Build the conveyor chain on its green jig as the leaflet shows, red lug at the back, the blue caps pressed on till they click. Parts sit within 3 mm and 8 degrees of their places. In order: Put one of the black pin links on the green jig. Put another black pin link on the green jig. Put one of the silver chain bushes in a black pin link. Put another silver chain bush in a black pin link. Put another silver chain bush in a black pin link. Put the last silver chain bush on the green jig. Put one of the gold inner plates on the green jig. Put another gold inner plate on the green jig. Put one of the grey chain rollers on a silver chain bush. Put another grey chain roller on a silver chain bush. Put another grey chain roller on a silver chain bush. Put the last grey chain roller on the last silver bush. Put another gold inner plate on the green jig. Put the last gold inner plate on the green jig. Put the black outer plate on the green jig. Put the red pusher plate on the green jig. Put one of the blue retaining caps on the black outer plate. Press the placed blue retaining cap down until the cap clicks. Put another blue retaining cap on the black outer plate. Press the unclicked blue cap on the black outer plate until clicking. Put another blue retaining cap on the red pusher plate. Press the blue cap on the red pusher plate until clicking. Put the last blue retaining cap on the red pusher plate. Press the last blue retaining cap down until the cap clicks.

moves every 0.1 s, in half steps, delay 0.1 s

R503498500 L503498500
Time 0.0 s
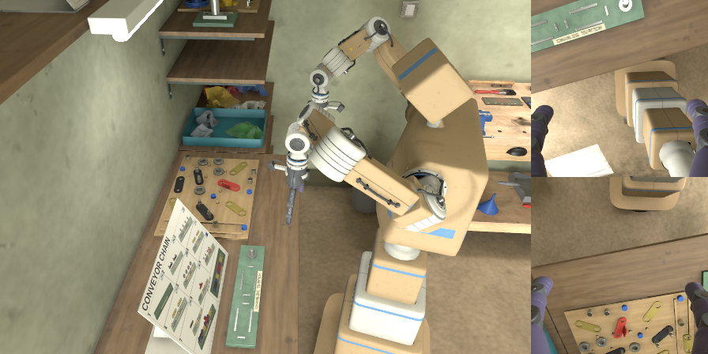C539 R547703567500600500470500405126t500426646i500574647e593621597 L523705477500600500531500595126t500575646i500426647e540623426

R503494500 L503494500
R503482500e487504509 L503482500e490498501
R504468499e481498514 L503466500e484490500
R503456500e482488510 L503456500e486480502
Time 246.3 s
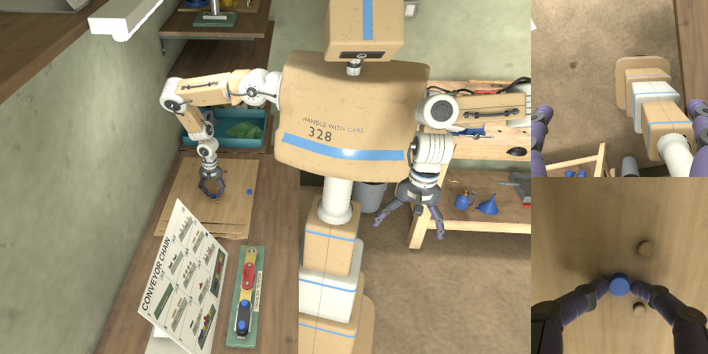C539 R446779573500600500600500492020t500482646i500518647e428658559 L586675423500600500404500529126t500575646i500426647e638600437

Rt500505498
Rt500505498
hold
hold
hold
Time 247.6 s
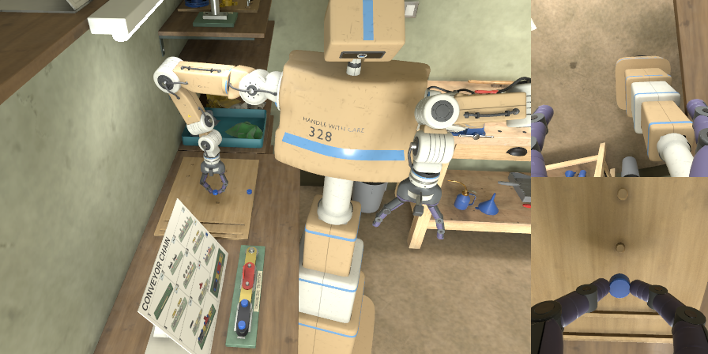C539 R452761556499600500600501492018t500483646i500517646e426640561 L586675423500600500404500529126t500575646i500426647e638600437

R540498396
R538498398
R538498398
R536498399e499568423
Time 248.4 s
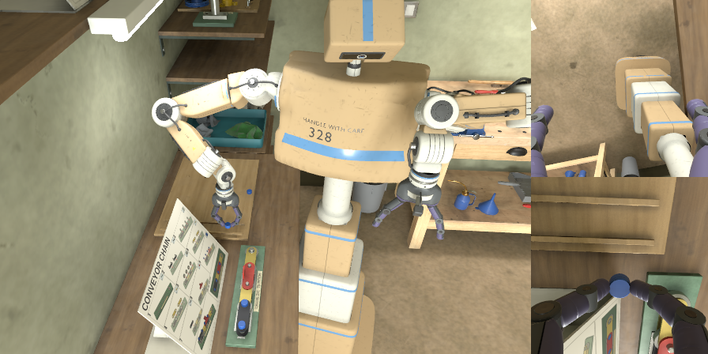C539 R468761507500600499600500492018t500483646i500517646e427665532 L586675423500600500404500529126t500575646i500426647e638600437

R538500398
R538498398501498502500
R539498399e545512397
R539498399e546498398
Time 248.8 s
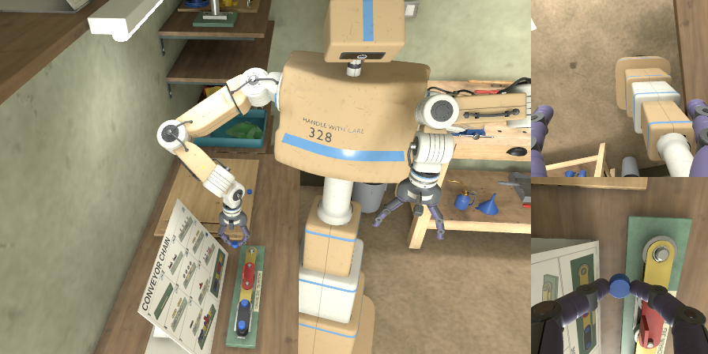C539 R476761485500600500600500493018t500483646i500517646e435671510 L586675423500600500404500529126t500575646i500426647e638600437

R536498402500500500500e549488407
R533498410e548486421
R528500422e547492435
R524504436
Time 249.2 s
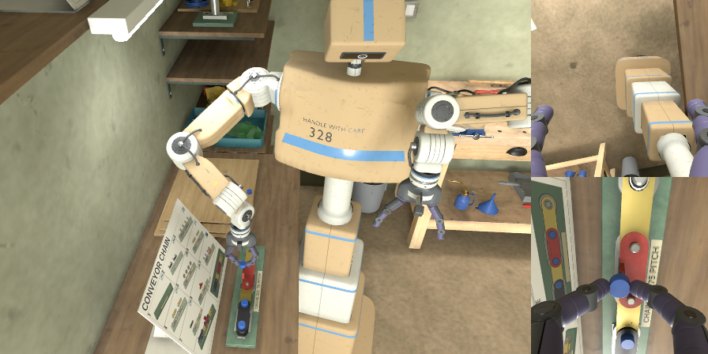C539 R483762464500600501600500493018t500483646i500517646e445668493 L586675423500600500404500529126t500575646i500426647e638600437

R517512456
R510520475
R505522490
R501518502
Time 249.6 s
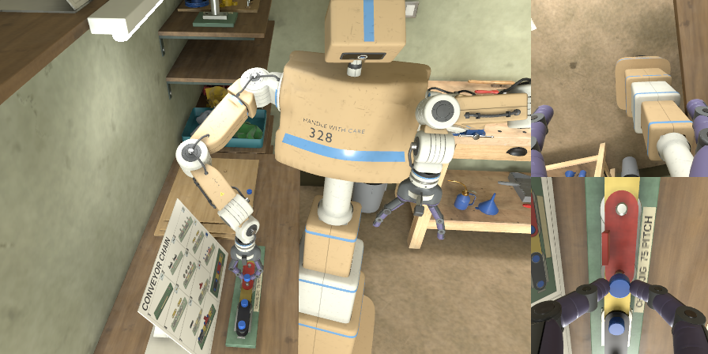C539 R486765457500600501600500493018t500483646i500517646e450670489 L586675423500600500404500529126t500575646i500426647e638600437

hold
R500500503
hold
hold
hold
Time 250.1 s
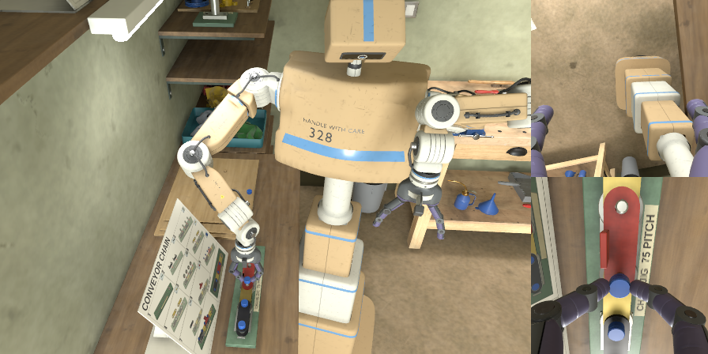C539 R486767457500600500600500493018t500483646i500517646e451671489 L586675423500600500404500529126t500575646i500426647e638600437

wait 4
R500504503
R498508501
R498508501
R501506502
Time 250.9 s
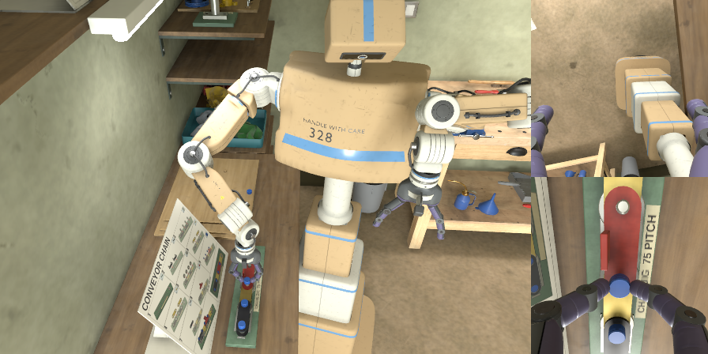C539 R485769457500600500600500493018t500483646i500517646e452672489 L586675423500600500404500529126t500575646i500426647e638600437

R501506502
R500504503
R500504503
R500504503
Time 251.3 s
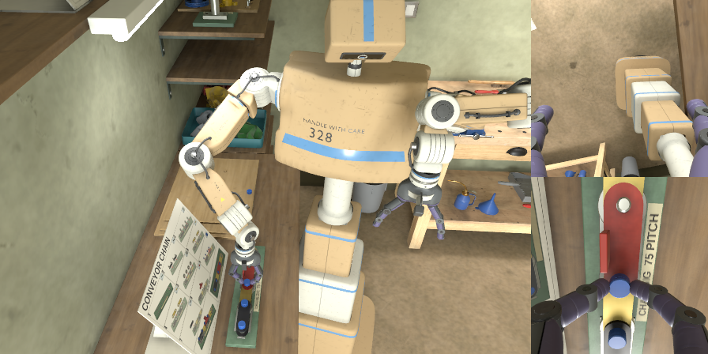C539 R485770457500600500600500493018t500483645i500517646e452673489 L586675423500600500404500529126t500575646i500426647e638600437

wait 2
R501498502
Rt500503499i500493498
Rt500501500i500498500
Rt500499500i500501500
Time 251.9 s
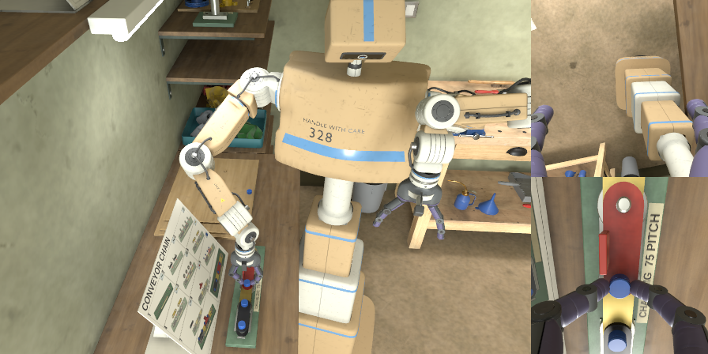C539 R485771457500600500600500493019t500482646i500518647e452673489 L586675423500600500404500529126t500575646i500426647e638600437

Rt500497500i500503500
Ri500503500
Rt500498500
Ri500502500
Rt500499500
Rt500499500
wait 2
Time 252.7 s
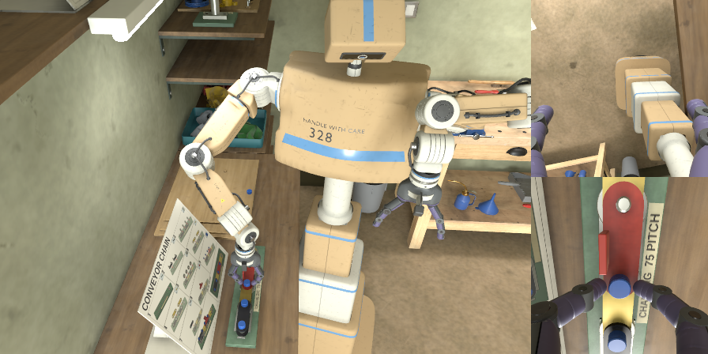C539 R485771457500600500600500493026t500479646i500521647e452673489 L586675423500600500404500529126t500575646i500426647e638600437

R500482503t500499500
R505470503
R525476502
R543488500
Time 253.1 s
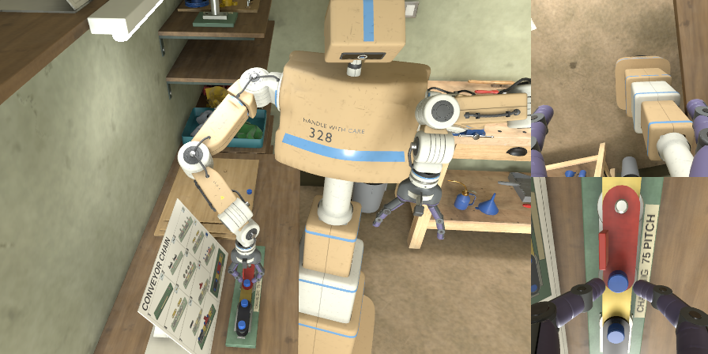C539 R487767457500600500600500493027t500478646i500521647e452672488 L586675423500600500404500529126t500575646i500426647e638600437

R530500501
R508506501
R498514501
R498518504
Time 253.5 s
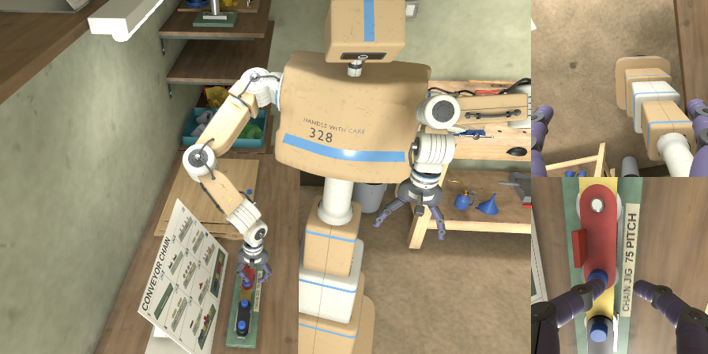C539 R491768457500600500600500493026t500479645i500521647e455673487 L587675423500600500404500529126t500575646i500426647e638600437

R500516503t500499501
Rt500498502
Rt500497503
R503514503
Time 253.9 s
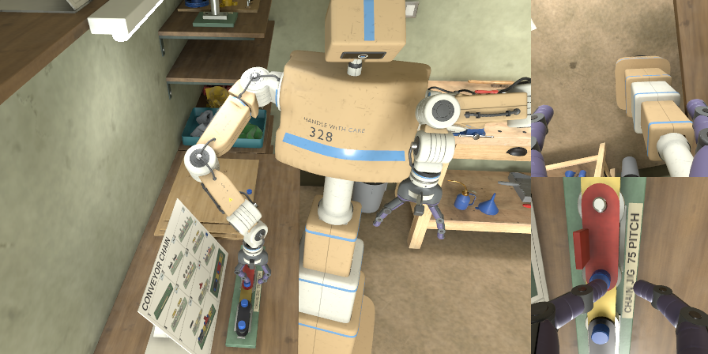C539 R491769457499600500600501493025t500480644i500521647e456673486 L587675423500600500404500529126t500575646i500426647e637600437

R503510503t500496504
R503492503
R502470509t500495504i500501500
R498454534t500497501e470476511
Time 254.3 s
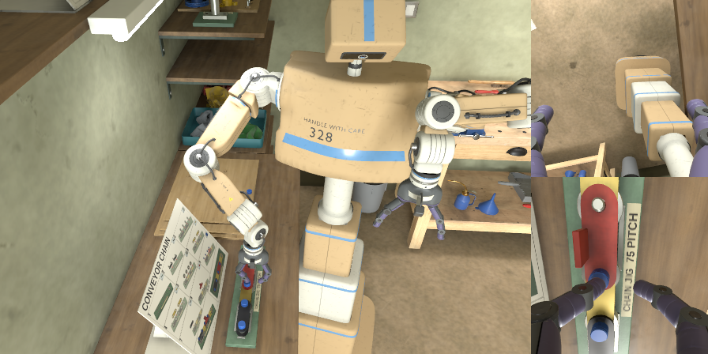C539 R491767457499600500600501493028t500477647i500521647e455673486 L586675422500600500404500529126t500575646i500426647e637600437

R497450564t500501499e459464514
R495468589t500502498e459474523
R495484603e463482527
R493494607e467494535
